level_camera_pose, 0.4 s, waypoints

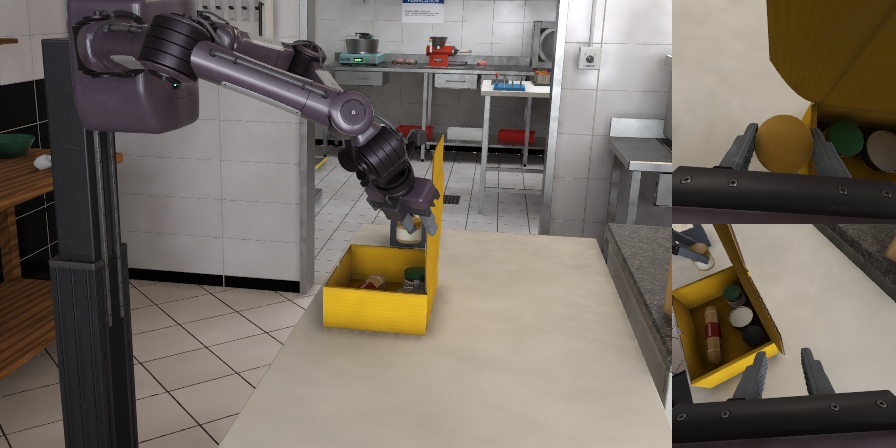R 153 376 1348, 39 73 56, 81 1 -58, 38. L 182 494 1779, 63 77 -10, -16 0 -99, 57. Base. Camera 627, 0 27 96, 100 -1 0
R538594587539573556581501442038 L545624695563577490484500401057 B500500500

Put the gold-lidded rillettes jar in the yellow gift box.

L532619658563577489482500402047
